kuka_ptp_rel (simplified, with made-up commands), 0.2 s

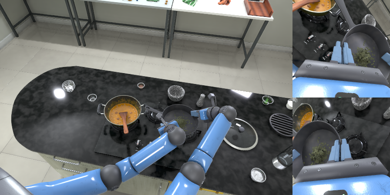R joints 19 65 42 42 -95 131, 783 -305 1094, 36 59 -73, 67 -70 -24, 8. L joints -46 58 59 -42 -99 -100, 652 -164 1097, 60 33 -73, 66 -72 23, 8. Torso joints 650. Base. Camera 118 -223 1959, 61 18 -77, 30 -95 1

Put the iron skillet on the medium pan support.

R: PTP_REL {A1 -0.04, A2 -0.10, A3 0.28, A4 -0.02, A5 -0.10, A6 0.13}
R: GRIP(0.0)
L: PTP_REL {A1 0.02, A2 -0.10, A3 0.25, A4 0.00, A5 -0.08, A6 -0.09}
L: GRIP(0.0)
SET_base({forward 0.0, left -43.3, turn_left 1.93})
